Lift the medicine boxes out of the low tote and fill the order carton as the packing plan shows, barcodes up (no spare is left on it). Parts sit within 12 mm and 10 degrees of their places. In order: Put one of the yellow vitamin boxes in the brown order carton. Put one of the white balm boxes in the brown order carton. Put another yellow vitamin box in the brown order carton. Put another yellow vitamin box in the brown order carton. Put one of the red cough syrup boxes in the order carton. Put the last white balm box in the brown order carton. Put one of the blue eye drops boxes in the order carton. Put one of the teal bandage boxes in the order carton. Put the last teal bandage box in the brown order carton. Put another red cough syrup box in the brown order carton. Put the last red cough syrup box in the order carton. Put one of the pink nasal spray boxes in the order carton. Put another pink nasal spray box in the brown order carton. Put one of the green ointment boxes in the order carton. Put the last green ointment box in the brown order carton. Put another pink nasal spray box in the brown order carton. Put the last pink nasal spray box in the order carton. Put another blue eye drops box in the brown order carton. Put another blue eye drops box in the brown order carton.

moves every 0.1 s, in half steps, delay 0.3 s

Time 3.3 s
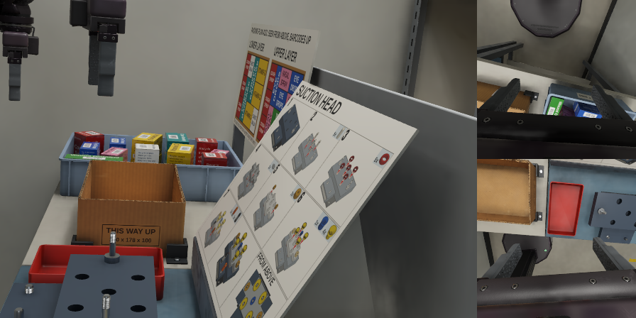C512 R456530474500600500533500406110e413442418 L392549570500600500467500594110e306521584

B516462501
B513470500
B510478500
B506486500
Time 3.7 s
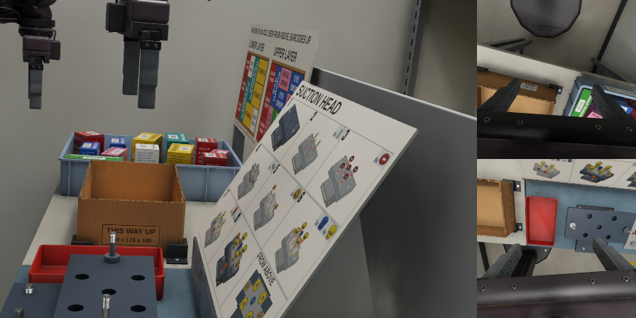C512 R473530455500600500533500406110e432442397 L409549550500600500466500594110e324521563

hold
hold
hold
L498500501
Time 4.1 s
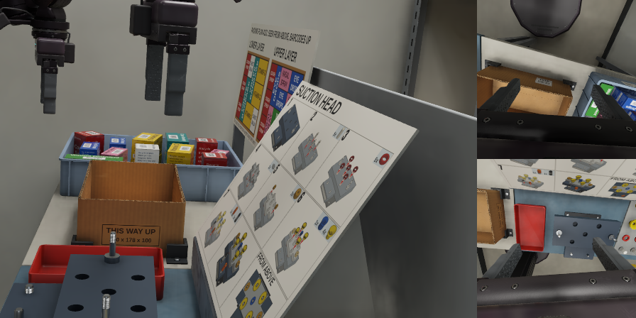C512 R480530448500600500533500406110e437442392 L415549543500600500466500594110e329521557

hold
hold
hold
hold
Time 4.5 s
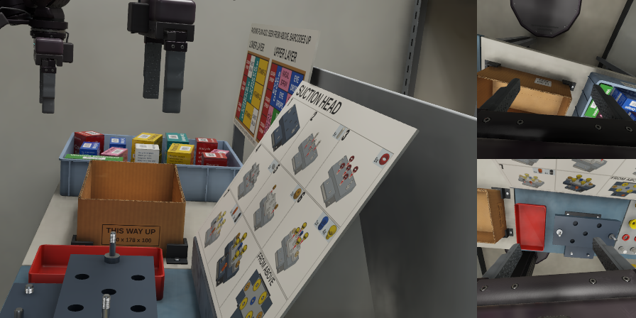C512 R479529449500600500533500406110e437442392 L414549544501600500466500594110e329521558

hold
hold
E502500
E519497
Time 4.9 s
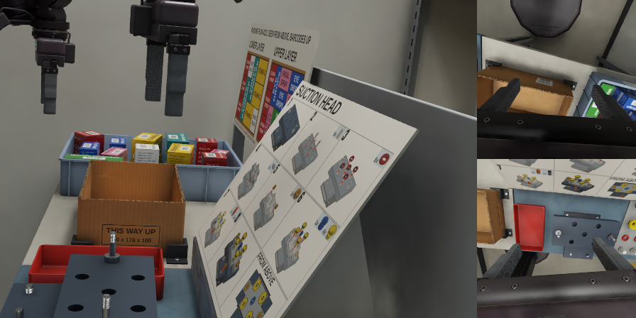C512 R479530448500600500533500406110e437442392 L415549544500600500466500594110e329521557

E547492
E575487
E589485
E582487
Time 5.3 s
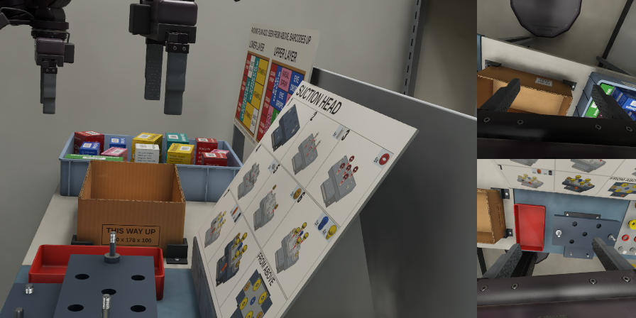C512 R479530448500600500533500406110e437442392 L415549544500600500466500594110e329521557

E555491
hold
hold
hold
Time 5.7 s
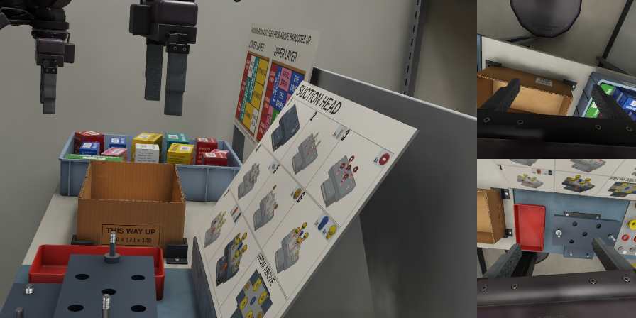C512 R479530448500600500533500406110e437442392 L415549544500600500466500594110e329521557

hold
hold
hold
hold
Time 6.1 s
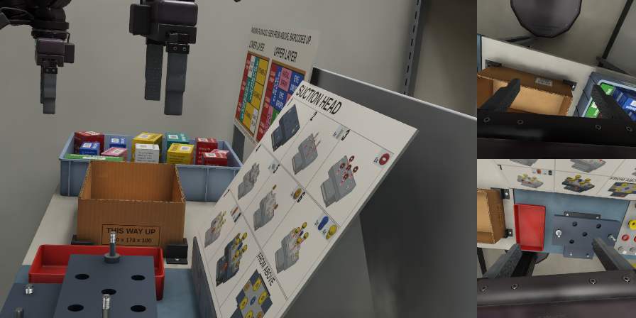C512 R479530448500600500533500406110e437442392 L415549544500600500466500594110e329521557

L500500500501502498500
L507502504503506497500
L519504506504512493500
L530504508505518488500
L541506511510524485500
L551508512513530482500
L561508515515536479500e533502547
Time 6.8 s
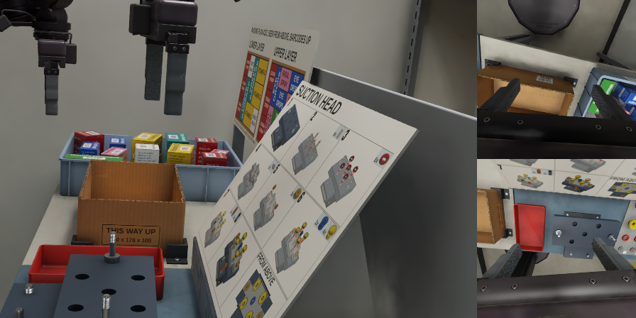C512 R479530448500600500533500406110e437442392 L417550544503600502471499596110e330521559

L568508516517544477500e537500555
L577508518520548477500
L581506519524552476500
L583506523526558475500
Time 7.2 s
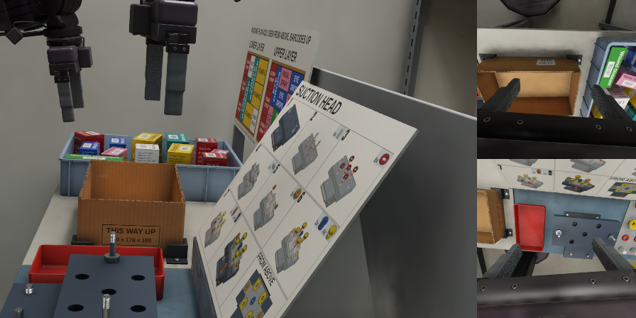C512 R479530448500600500533500406110e437442392 L429551546517598509493492599110e336522567

L583508529530564478500
L582508536530566481500
L580508545533566483500
L574506553536568486500
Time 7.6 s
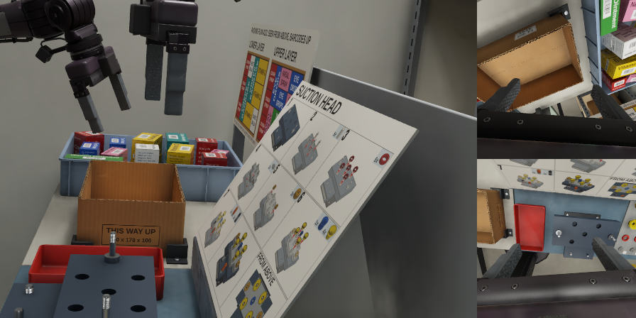C512 R479530448500600500533500406110e437443392 L450554551542590515535469589110e349518585

L564504560536568492500e542446571
L556500561535568496500e542442565
L544496556535568499500e540438561
L531492547534566500500e537434555
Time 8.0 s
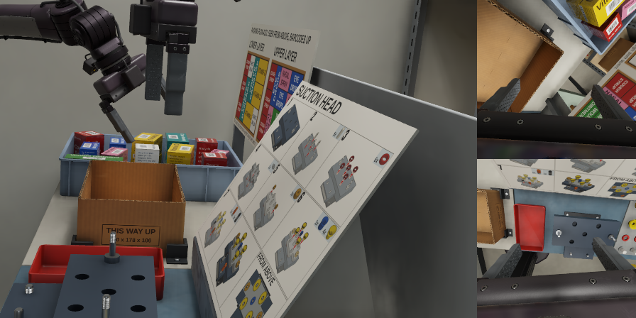C512 R479530448500600500533500406110e437442392 L467556562558580511567444549110e359508602

L518490534533566505500e536434547
L507490519533566507500e538438538
L496492507532566509500e538440530
L485494503529566512500e534442524
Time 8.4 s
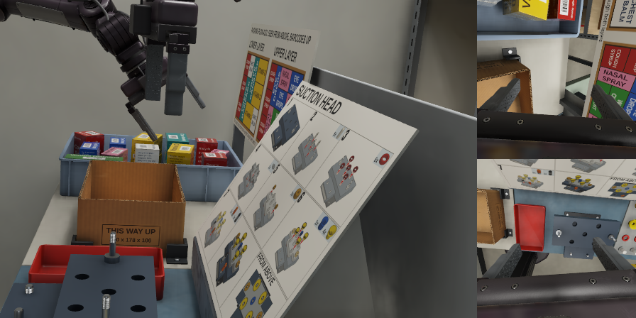C512 R479530449500600500533500406110e437442392 L476555572562578503578438501110e365497612

L476498506528564513500e533442520
L469500515529560515500e530442518
L462498526528556516500e525440517
L457496537525550517500e520440514
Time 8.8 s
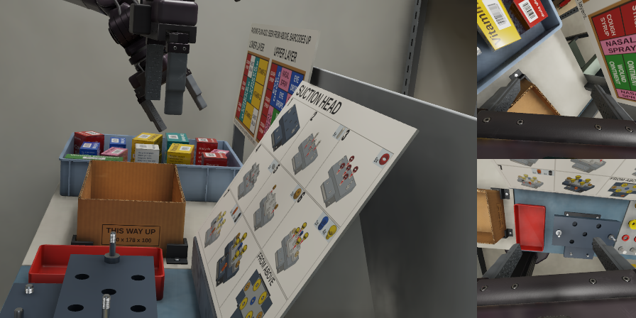C512 R479530449500600500533500406110e437443392 L475554574554584491565452442110e374480620

L454494547524546518500e516442512
L452492553521542521500e513446509
L452490556519538521500e510450506
L452486559516534519500e506450505
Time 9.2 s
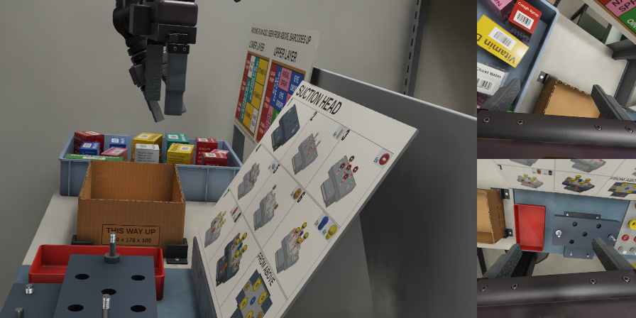C512 R479530449500600500533500406110e437443392 L467554581539591490538474411110e377467624

L452484559513530519500e505454504
L452482556511526518500e503460503
L453482552510522516500e500462503
L457480547507518516500e502464501
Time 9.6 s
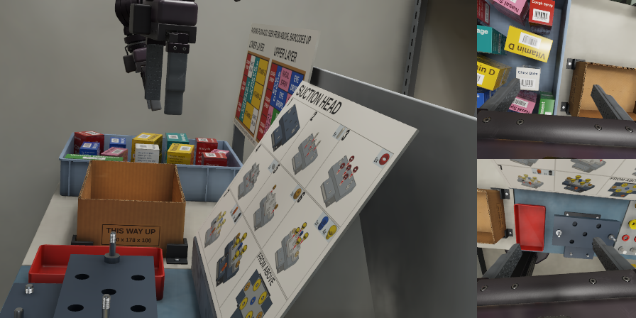C512 R479530449500600500533500406110e437442392 L458552592525597494516489402110e377458626

L461480543505514515500e500470500
L463482537505512512500e497476500
L468484531504510511500e501480498
L474486525502508510500e505484497
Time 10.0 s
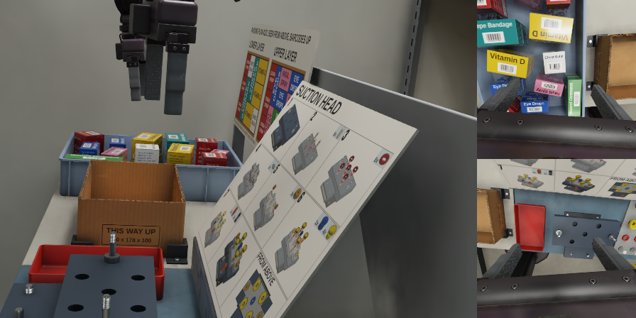C512 R479529449500600500533500406110e437442392 L447547605510600498498498400110e375447627

L479488519502506507500e505484497
L484492513502504504500
L491494508
hold
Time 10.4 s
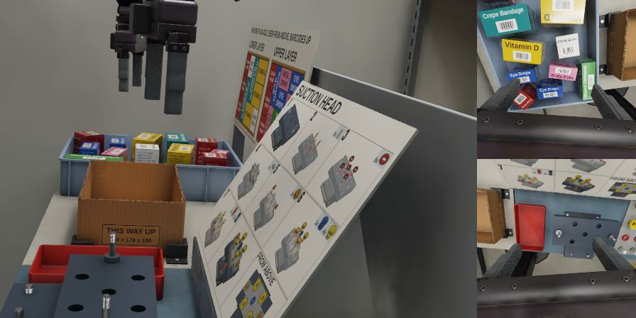C512 R479530449500600500533500406110e437443392 L442545611502600499491500400110e374444627

hold
hold
hold
hold
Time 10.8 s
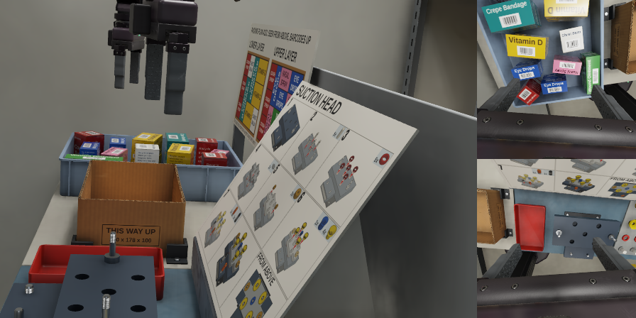C512 R479530449500600500533500406110e437443391 L440544613500600500489500401110e373443627

L496498499
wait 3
R498502499 L498502499
R498514499e505512504 L498512499e508516497
R497530500e505530504 L496528499e507532498
R497542500e505540504 L496542499499500502500e507542498
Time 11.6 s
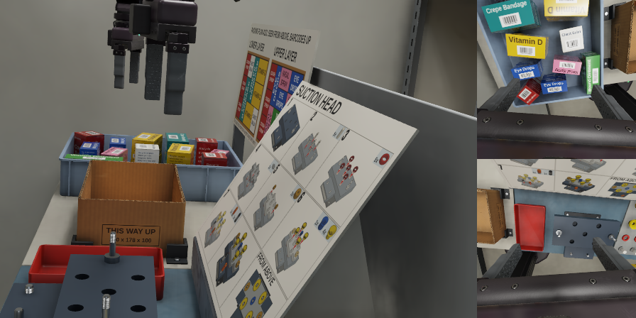C512 R479530449500600500533500406110e437443391 L439544613500600500489500401110e373443627

R498550499e506542505 L497552500e510548498
R498550499e506544505 L497552500e510548498
R497540500e505538504 L498538499e507540498
R497534500e505538504 L498534499e504538498
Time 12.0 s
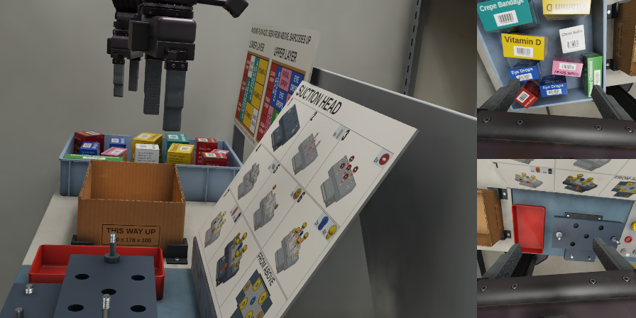C512 R479536449500600500533500406110e437448392 L439550613500600500489500401110e373449627

R496534499e505540504 L497536500e504540498
R497530497e503538503 L497530500e504538498
R498516499e503524503 L498516499e504524498
hold
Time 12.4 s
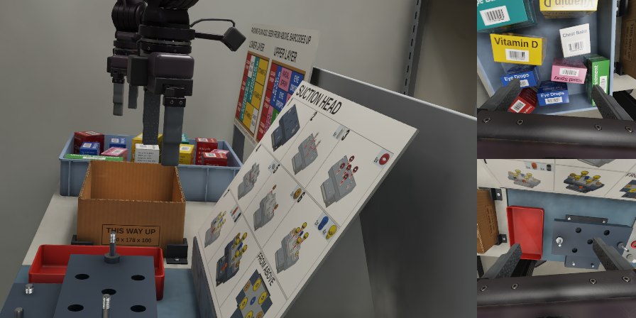C512 R479546449500600500533500406110e437458392 L439560613500600500489500401110e374458627

hold
hold
R497500500
hold
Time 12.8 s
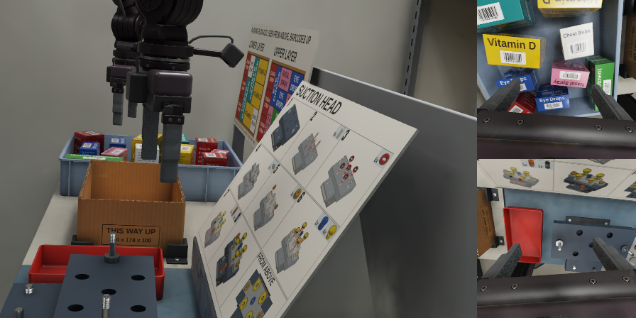C512 R479550449500600500533500406110e436463391 L439564613500600500489500401110e373463627

L507498516
L518498537501500498500
L531498559
L541500578
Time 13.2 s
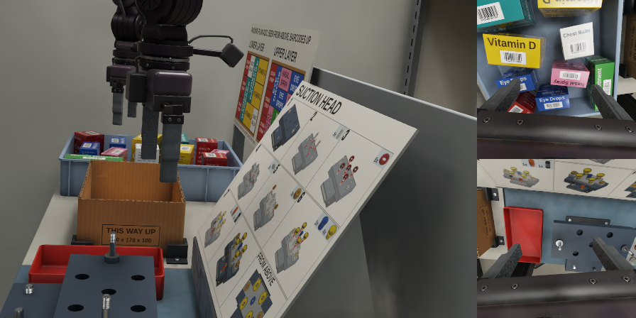C512 R479550449500600500533500406110e437463392 L440564613500600500489500401110e374463627

L538498572
L529498552
L515498529
hold
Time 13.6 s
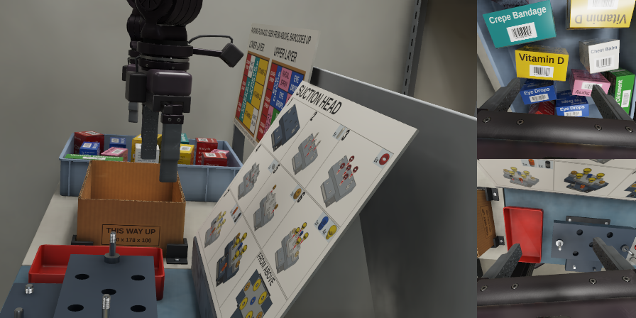C512 R479550449500600500533500406110e437463392 L448564628500600500489500401110e378464626

hold
hold
L498512499
L501530498
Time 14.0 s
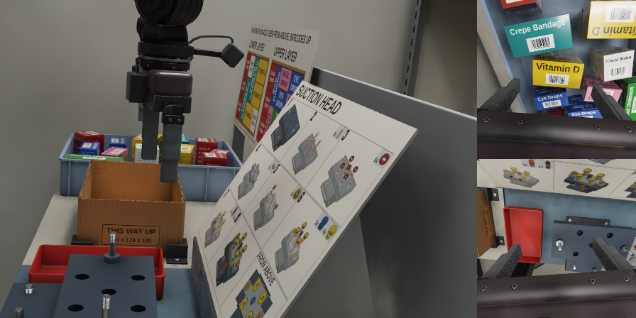C512 R479550449500600500533500406110e436463391 L451564633500600500489500401110e383464624

L500542497
L498546496
L498542499
L497536500
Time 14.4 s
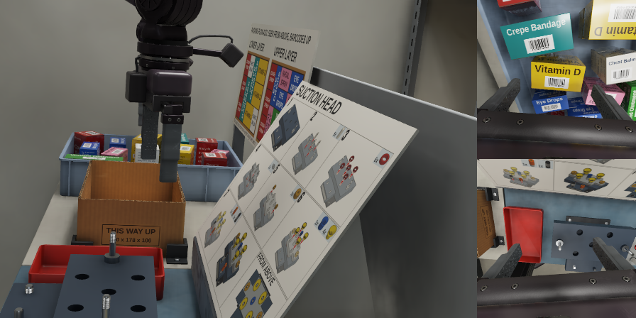C512 R479550449500600500533500406110e437463392 L451569633500600500489500401110e384466624

L497526500
L498518499
hold
hold
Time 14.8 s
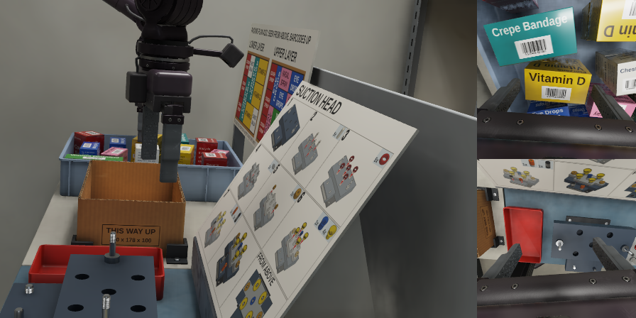C512 R479550449500600500533500406110e437463391 L451578633500600500490500401110e386470622

L496498499500500500481
hold
hold
hold
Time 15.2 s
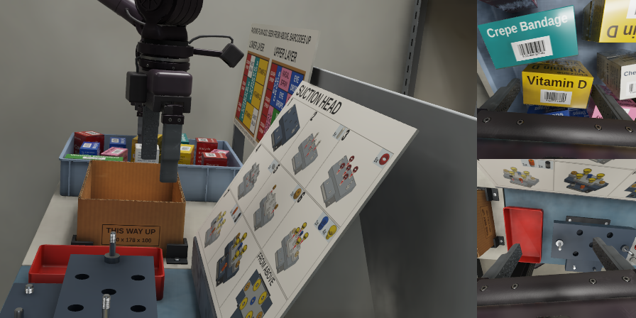C512 R479550449500600500533500406110e437463391 L451580632500600500489500401110e387472622

hold
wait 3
L498480499
L498460499
L498438499
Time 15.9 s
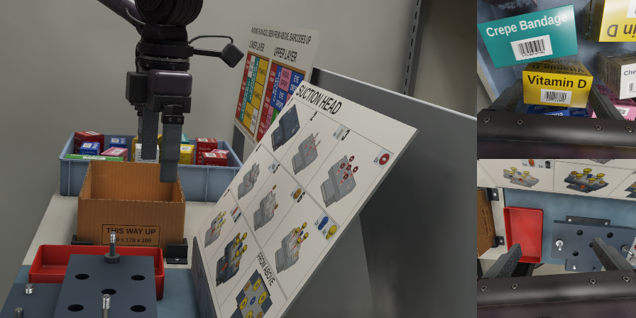C512 R479550449500600500533500406110e437463391 L451580632500600500489500401096e387472622

L497428495
L496434470500496500500
L495452441500494500500e498476499
L495476417502494501500e507484495
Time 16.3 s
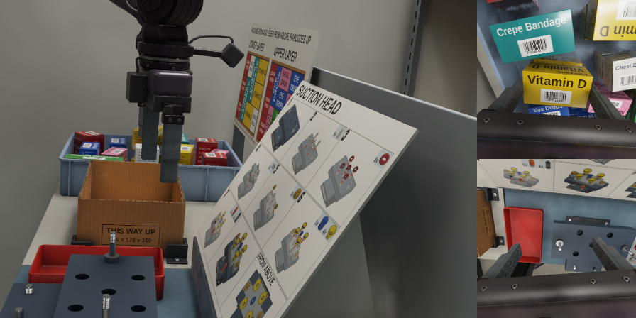C512 R479550449500600500533500406110e437463391 L451570632501600500489500401096e383466624

L494492400500492500500e514498493
L495500393499492502500e516502493
L493502391497492500500e526504488
L493504391500492500500
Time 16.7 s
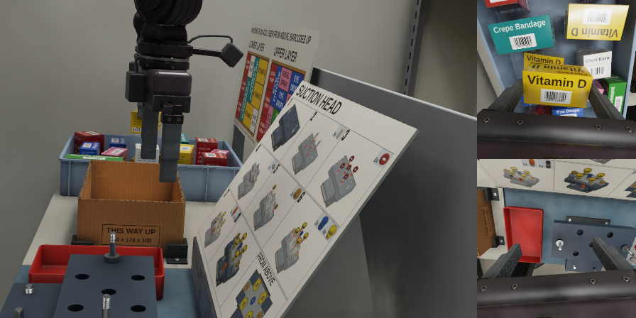C512 R479550449500600500533500406110e437463391 L451561618500600501494501400096e382463624

L495502393500492500500
L492504393498492499500
L495502393498494499500
L495504393500494500500
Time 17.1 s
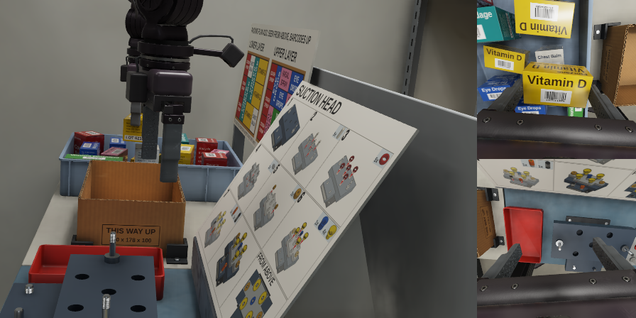C512 R479550449500600500533500406110e437463392 L450562597500600501500501400096e386463622

L493504391500492500500e558508457
L492502393498492499500e556506453
L493502394498492499500
L493502394498492499500
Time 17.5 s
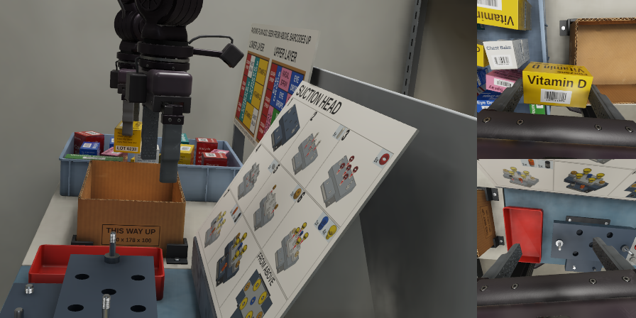C512 R479550448500600500533500406110e437463392 L449563573500600501505501400096e396466616

L493504394499492502500e559500432
L494502397500494500500e555490426
L496502404498494499500e546500428
L493502428498494499500
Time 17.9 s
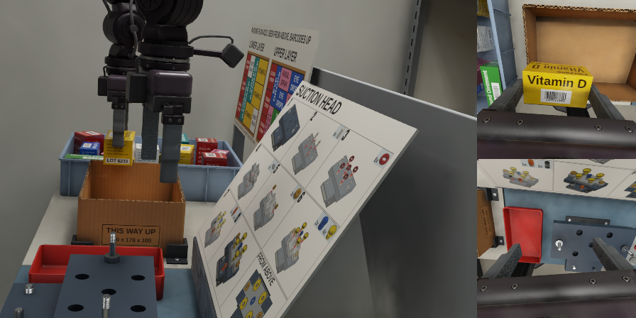C512 R479551448500600500533500406110e437463392 L447564549500600501512501401096e408468605

L495500454
L495498478500498500500
hold
hold
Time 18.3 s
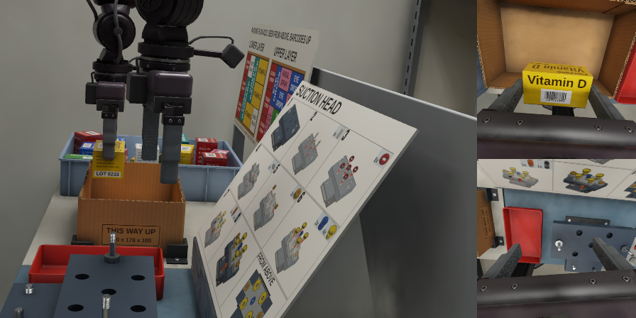C512 R479551448500600500533500406110e437464391 L446565527500600501517500401096e419468589

hold
hold
hold
hold
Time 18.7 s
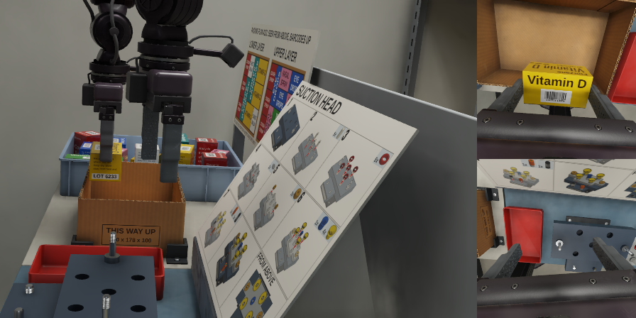C512 R479550449500600500533500406110e437464392 L446565525500600501518501402096e420468588

L497500503
hold
hold
hold
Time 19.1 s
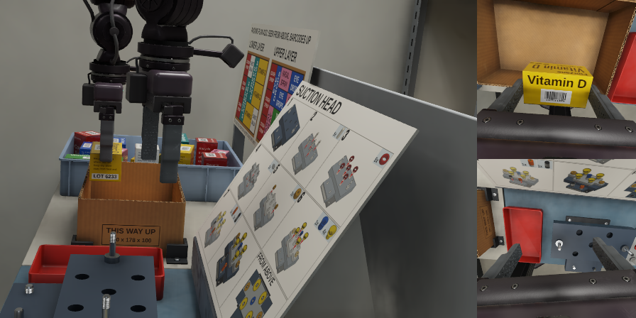C512 R479551448500600500533500406110e437464391 L446565525500600501518501402096e420468588

L493506496498502499500
L490520494498504499500
L493542496
L496560499
L497568500
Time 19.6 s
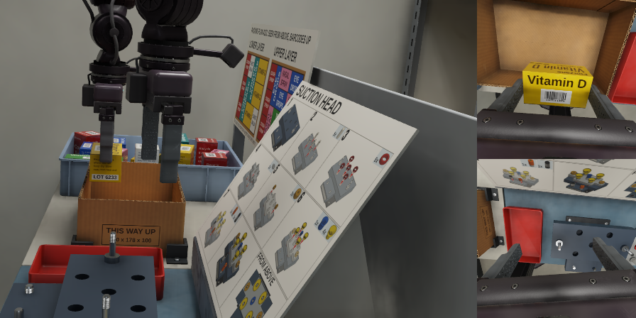C512 R479551448500600500533500406110e437464392 L446566525500600500517500401096e420468588

L497568503
L496564502
L494558500
L493542502
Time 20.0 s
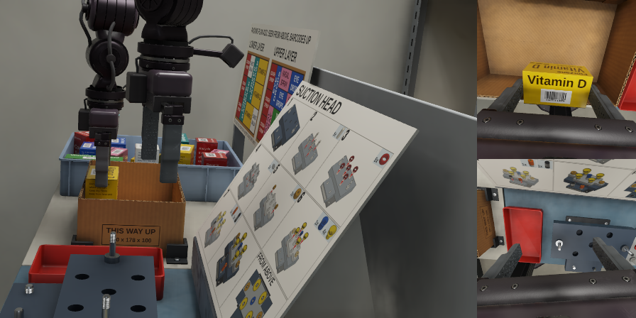C512 R479551448500600500533500406110e437464392 L445580524500600500516500401096e421478585

L494524500
L496510502
hold
hold
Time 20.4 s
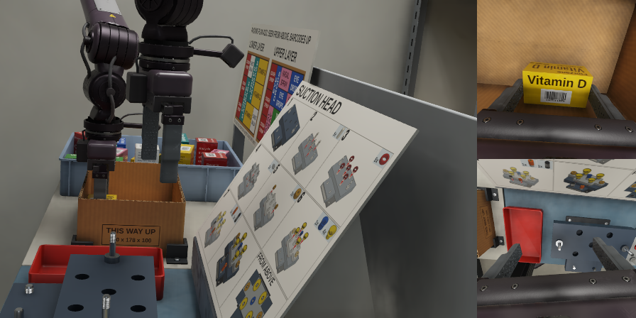C512 R479551448500600500533500406110e437464391 L445591524500600500516500401096e420483583

L496502502500500500514
L496502502500500500507
hold
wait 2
L499498502
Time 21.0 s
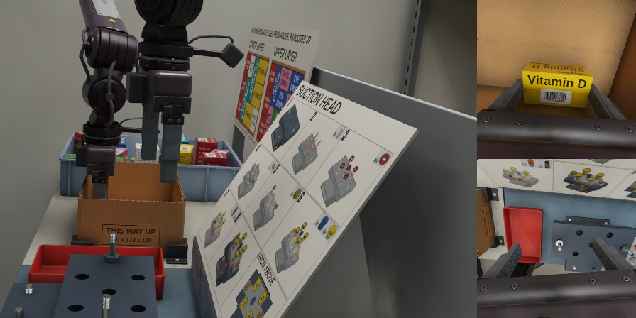C512 R479551448500600500533500406110e437464392 L445592524500600500516500401096e421484583

L497484500
L497462500e503472503
L499438502
L499414502
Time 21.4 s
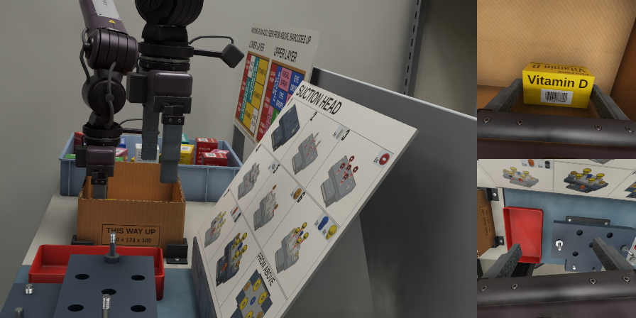C512 R479551448500600500533500406110e437464392 L445593524500600500516500401103e420484583

L499416510500492500461
L501440527499478502500
L502464547499468502500
L503478561500466500500
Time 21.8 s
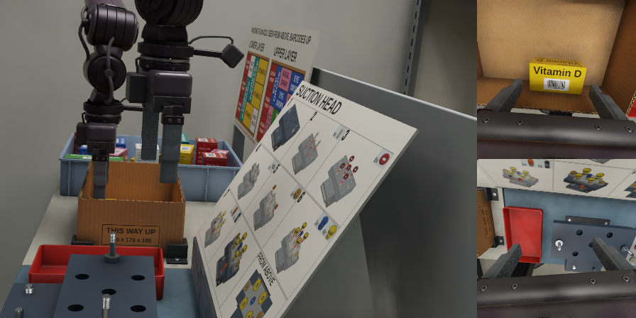C512 R479551448500600500533500406110e437463392 L445580524501600500516500401103e420476585

L505486565500464500500
L504494566500464500500
L505496568500464500500
L505496568500464500500
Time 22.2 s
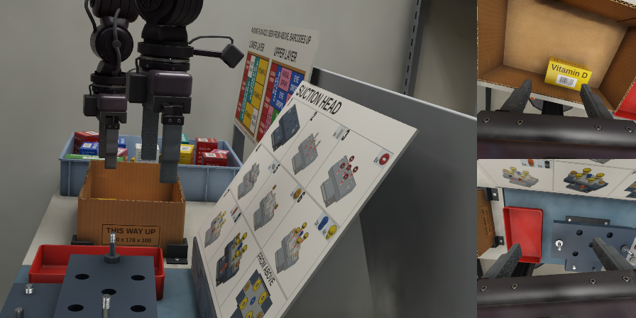C512 R479551448500600500533500406110e437463392 L446570533500600500536500407067e416472595

L505498568500464500500
L505498568500464500500
L505498568500464500500e474494528
L505496568500464500500
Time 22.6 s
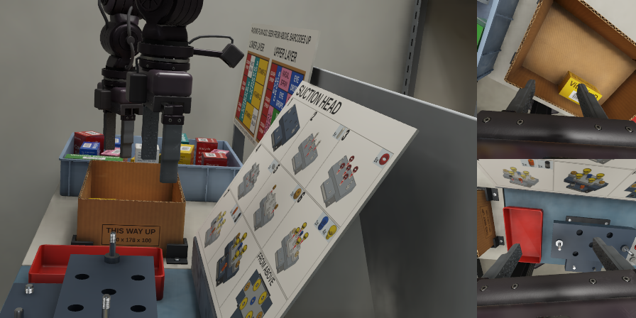C512 R479551448500600500533500406110e437463392 L448569550500600500564500423064e407472607

L505496568500464500500
L504498566500464500500
L505498568501464498500
L505498568501464498500
